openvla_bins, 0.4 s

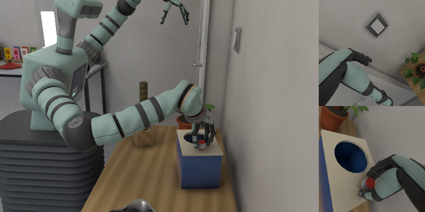R 133 114 868, -3 93 36, 78 -20 60, 31, tips 13 16 105, 18 59 105, 3 60 106. L 61 -345 1133, -1 93 36, -100 -2 3, 81, tips 13 10 103, 18 -89 104, 3 -90 105. Base. Camera 569, 1 -93 -36

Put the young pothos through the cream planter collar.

128 126 128 128 128 128 98 128 128 128 128 128 128 128 128 128 128 128 128 128 128 128 255 128 128 128 128 128 128 128 128 128 128 128 128
